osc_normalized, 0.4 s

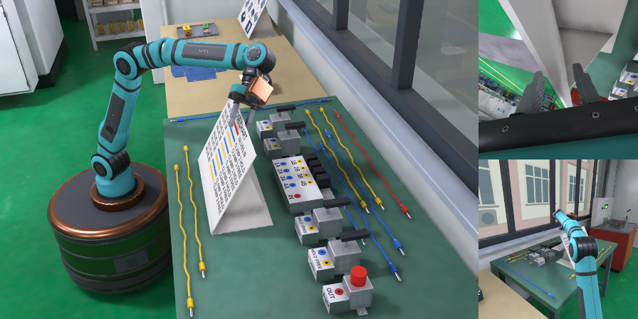R 830 -286 241, -13 -65 -75, 75 42 -50, 40. Base. Camera 1336 -1521 1001, -32 77 -55, 94 34 -7

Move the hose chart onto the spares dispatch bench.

[0.005, 0.000, 0.003, 0.001, 0.004, 0.000, 0.45, 0.000, 0.000, 0.000]
